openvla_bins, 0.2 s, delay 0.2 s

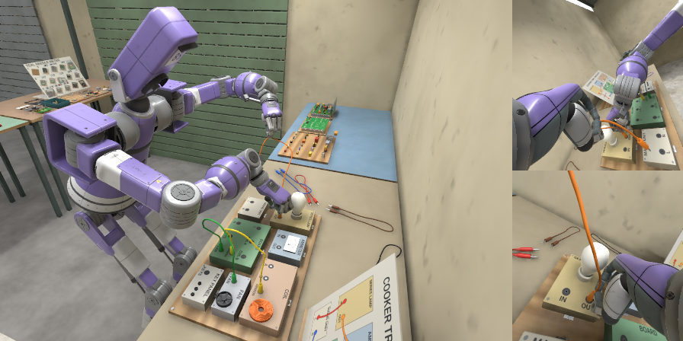R 84 146 1008, 9 82 56, 86 21 -46, 0, tips 17 37 106, 20 52 108, 7 45 63, -10 43 56. L 51 -113 1035, 6 99 13, -14 -12 98, 0, tips 17 -40 107, 19 -53 108, 6 -45 63, -10 -43 56. Base. Camera 694, 1 -86 -50

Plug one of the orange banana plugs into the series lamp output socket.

128 129 128 128 128 128 11 127 117 131 126 142 132 128 127 133 128 126 132 131 131 116 127 120 124 0 128 128 128 128 128 128 128 128 128 128 128 128 128 128 128
